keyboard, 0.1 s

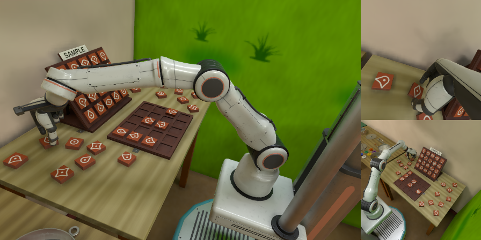R -406 562 654, -2 100 1, -75 -2 66, 35, tips 22 28 176, 21 106 178, 9 62 105, -14 57 94, -30 56 84. Base. Camera 602, 8 55 83, 99 -14 0

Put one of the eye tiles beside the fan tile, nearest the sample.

> f4
